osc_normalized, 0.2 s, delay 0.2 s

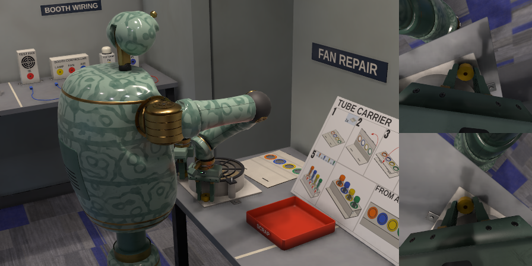R 292 5 24, -1 0 -100, -68 73 1, 35. L 315 217 26, 0 1 -100, 62 78 0, 34. Base. Camera -536 -1469 911, 45 82 -36, 87 -50 -4

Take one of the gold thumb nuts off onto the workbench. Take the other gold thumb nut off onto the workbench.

[-0.001, 0.002, 0.000, 0.002, -0.004, 0.000, 0.41, 0.000, 0.000, -0.002, 0.000, 0.000, 0.000, 0.43, 0.000, 0.000, 0.000]
